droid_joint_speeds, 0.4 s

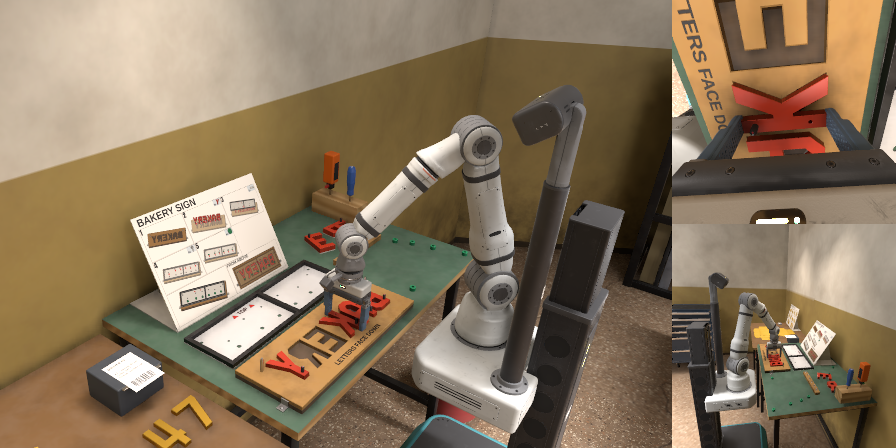R joints -45 10 128 0 41 -45, 330 271 854, 1 0 -100, 100 2 1, 95. Torso joints 373. Base. Camera -340 1349 1762, 49 -74 -45, -82 -58 6

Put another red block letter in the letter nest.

[0.00, 0.00, 0.00, 0.00, 0.00, 0.00, 0.03, 0.000, 0.000, 0.000, 0.000]
